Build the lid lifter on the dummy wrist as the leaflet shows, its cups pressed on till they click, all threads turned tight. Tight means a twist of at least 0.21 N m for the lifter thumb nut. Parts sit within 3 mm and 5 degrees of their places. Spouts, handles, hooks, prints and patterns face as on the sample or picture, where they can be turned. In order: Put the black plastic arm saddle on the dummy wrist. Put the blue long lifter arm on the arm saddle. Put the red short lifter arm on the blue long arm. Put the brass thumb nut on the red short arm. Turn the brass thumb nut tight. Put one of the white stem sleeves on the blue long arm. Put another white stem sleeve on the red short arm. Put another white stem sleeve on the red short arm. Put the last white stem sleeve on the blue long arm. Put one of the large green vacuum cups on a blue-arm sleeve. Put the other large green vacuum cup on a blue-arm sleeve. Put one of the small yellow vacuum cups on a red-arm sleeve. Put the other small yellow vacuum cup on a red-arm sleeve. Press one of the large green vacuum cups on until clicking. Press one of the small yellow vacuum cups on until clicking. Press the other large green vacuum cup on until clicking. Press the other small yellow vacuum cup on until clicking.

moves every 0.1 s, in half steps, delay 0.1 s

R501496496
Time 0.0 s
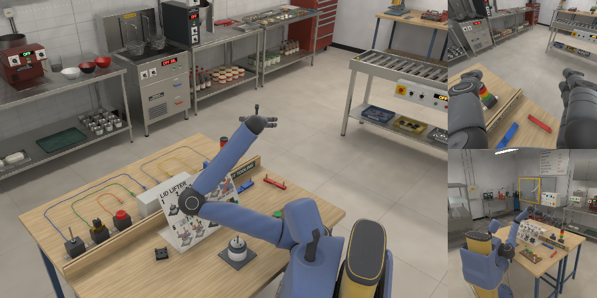C532 R544738706514542589599502484152t500408677i515590678m485590678e467766574

R502494498
R502490498e498498502
R502482498e498492502
R501474496e498484502
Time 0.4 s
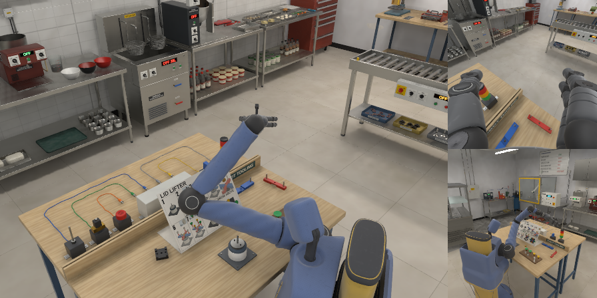C532 R544736706514542589599502483152t500408677i515590678m485590678e467764574

R501468496e498476502
R501462496e498470502
R501456496e499466504
R502448498e501460504
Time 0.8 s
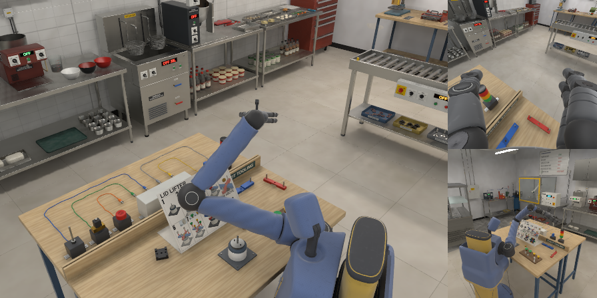C532 R544729706514542589599502484152t500408677i515590678m485590678e467757574

R502448498e501460504
R501456496e498466502
R501460496e496466503
R501456496e498464502
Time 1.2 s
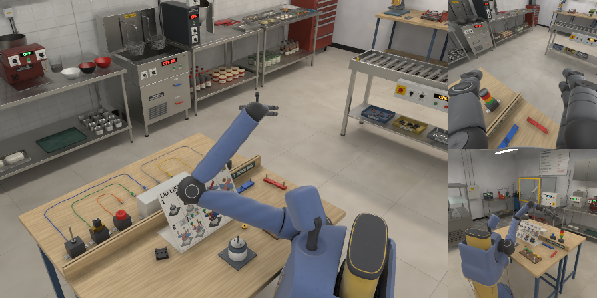C532 R544720706514543589599502484152t500408677i515590678m485590678e467748574

R503458495e498466502
R503458495e499466504
R502454498e499464504
R502456498e498464502
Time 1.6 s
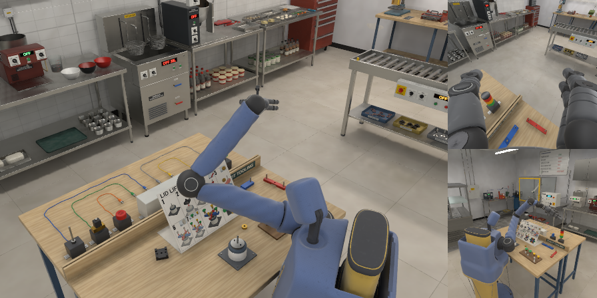C532 R544711706514543589599502484152t500408677i515590678m485590678e467739574

R501458496e498466502
R501458496e498468502
R501462496e498470502
R501460496e498468502
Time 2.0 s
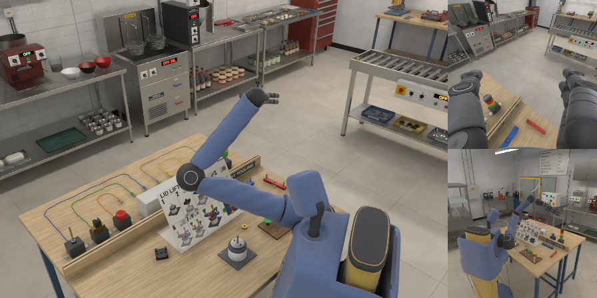C532 R544703706514543589599502483152t500408677i515590678m485590678e467731574

R501458496e499468504
R502460498e499470504
R504464497e497472505
R501458496e498466502
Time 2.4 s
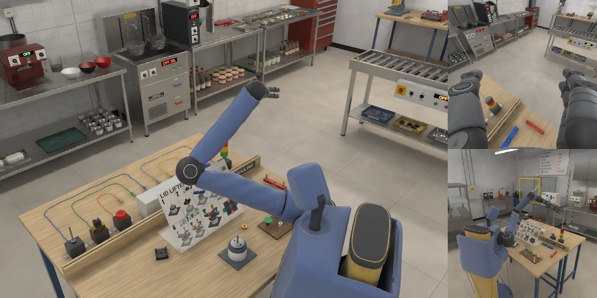C532 R544695706514543589599502483152t500408677i515590678m485590678e467723574

R501458496e498466502
R501458496e498468502
R501460496e499468504
R501456496e499466504
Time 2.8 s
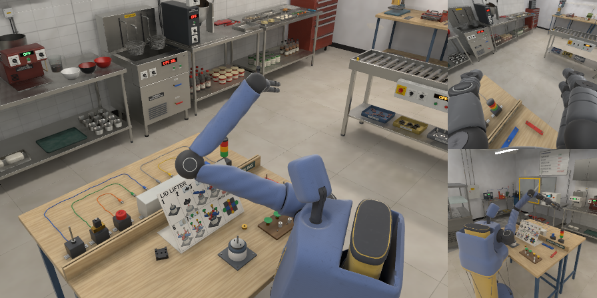C532 R544687706514543589599502484152t500408677i515590678m485590678e467715574

R503456495e499466504
R503462495e498468502
R501462496e496470503
R502456498e496466503
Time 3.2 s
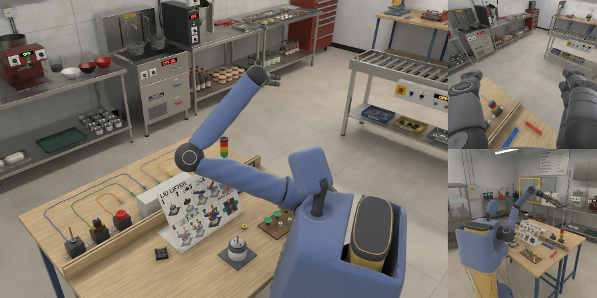C532 R544679706514543589599502484152t500408677i515590678m485590678e467707574

R502452498e499462504
R501456496e498464502
R501456496e498466502
R501460496e498468502
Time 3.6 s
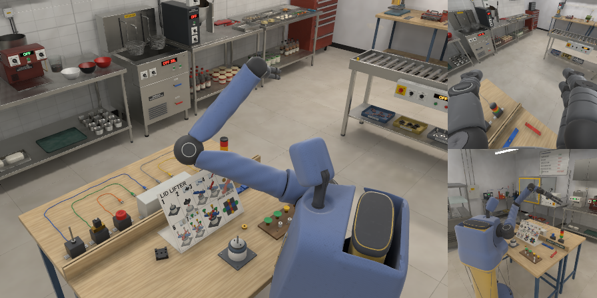C532 R544670706514542589599502483152t500408677i515590678m485590678e467698574

R501460496e499470504
R501458496e499468504
R503460495e499468504
R503460495e498468502
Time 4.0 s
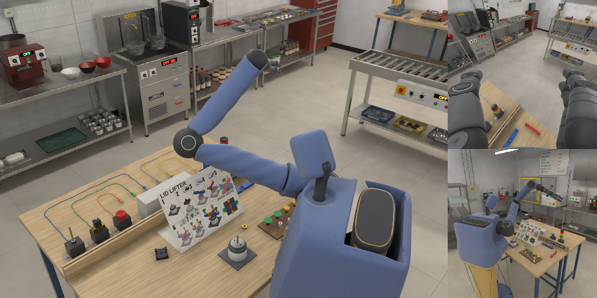C532 R544662706514543589599502484152t500408677i515590678m485590678e467690574

R501460496e499468504
R501458496e497468505
R501458496e497466505
R501458496e496466503
